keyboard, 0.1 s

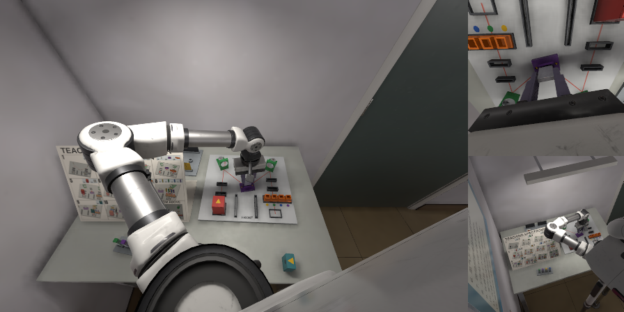R 57 578 391, 1 100 1, -99 1 -16, 29. Base. Head -20 48. Camera 655, 0 74 67, 100 0 0

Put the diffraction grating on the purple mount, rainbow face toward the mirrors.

> f3 x9
